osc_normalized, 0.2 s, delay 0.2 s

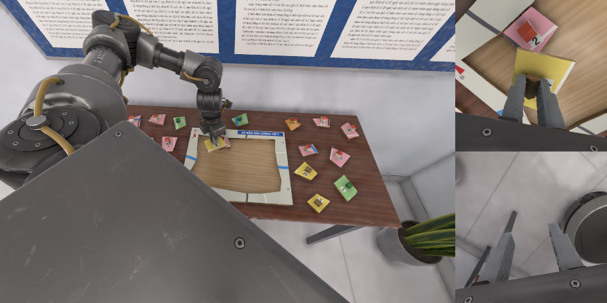R 400 -498 882, 1 0 -100, -100 6 -1, 44. L 415 380 854, -1 0 -100, -28 -96 0, 15. Base. Head 40 57. Camera 103 45 1470, 41 35 -84, 64 -77 0

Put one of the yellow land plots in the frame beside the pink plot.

[0.000, -0.001, -0.003, 0.000, 0.000, 0.000, 0.21, 0.256, -0.197, -0.009, -0.003, -0.001, -0.304, 1.00, 0.000, 0.000, 0.000, 0.000, 0.000]
